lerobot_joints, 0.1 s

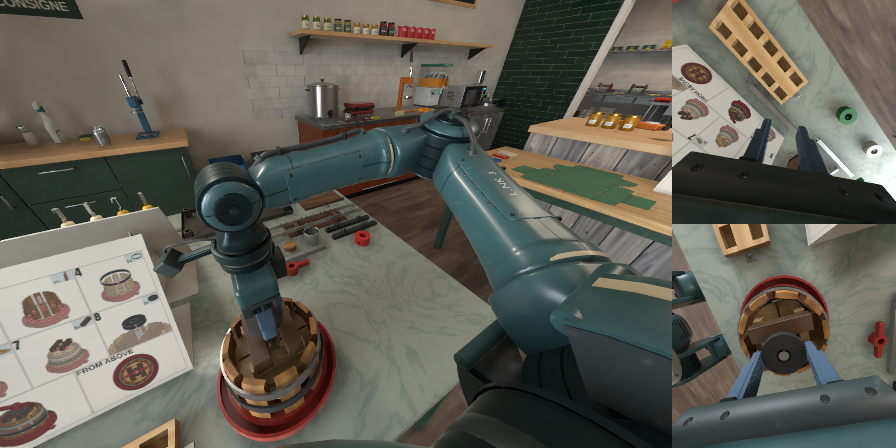R joints 106 27 -95 117 104 -85 0, 349 -55 208, -1 0 -100, 100 -3 -1, 56. L joints 116 86 -97 118 -79 106 68, 338 398 252, -1 0 -100, -57 82 0, 35. Torso joints 402. Base. Camera 106 -45 528, 71 -42 -57, -51 -86 0
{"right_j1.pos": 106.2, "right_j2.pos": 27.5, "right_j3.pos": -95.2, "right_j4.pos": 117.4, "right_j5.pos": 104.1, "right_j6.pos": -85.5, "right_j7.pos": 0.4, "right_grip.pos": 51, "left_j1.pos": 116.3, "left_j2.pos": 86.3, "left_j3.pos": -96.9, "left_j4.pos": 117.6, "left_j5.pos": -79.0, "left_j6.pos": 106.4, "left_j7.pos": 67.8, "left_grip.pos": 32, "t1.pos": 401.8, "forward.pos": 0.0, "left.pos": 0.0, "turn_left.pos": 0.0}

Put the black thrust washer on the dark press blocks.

{"right_j1.pos": 104.6, "right_j2.pos": 27.3, "right_j3.pos": -96.4, "right_j4.pos": 118.1, "right_j5.pos": 101.9, "right_j6.pos": -84.2, "right_j7.pos": 1.1, "right_grip.pos": 42, "left_j1.pos": 116.3, "left_j2.pos": 86.3, "left_j3.pos": -96.9, "left_j4.pos": 117.6, "left_j5.pos": -79.0, "left_j6.pos": 106.4, "left_j7.pos": 67.8, "left_grip.pos": 32, "t1.pos": 401.9, "forward.pos": 0.0, "left.pos": 0.0, "turn_left.pos": 0.0}
